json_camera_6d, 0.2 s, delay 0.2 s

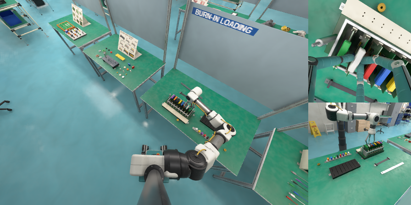R 370 48 1175, 1 47 88, -73 -60 33, 9, tips 0 -20 198, 6 5 198, -4 4 199. Base. Camera 1198, 0 -47 -88
{"arm": {"position": [0.370, 0.048, 1.175], "rotation": [-0.679, 0.649, -0.344, -0.734, -0.595, 0.327], "gripper": 0.009, "thumb": [0.000, -0.020, 0.198], "index": [0.006, 0.005, 0.198], "middle": [-0.004, 0.004, 0.199]}, "base": [0.000, 0.000, 0.000]}

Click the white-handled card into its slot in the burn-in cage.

{"arm": {"position": [0.372, 0.043, 1.160], "rotation": [-0.679, 0.648, -0.345, -0.735, -0.596, 0.325], "gripper": 0.024, "thumb": [0.000, -0.025, 0.198], "index": [0.016, 0.009, 0.199], "middle": [-0.014, 0.009, 0.199]}, "base": [0.000, 0.000, 0.000]}
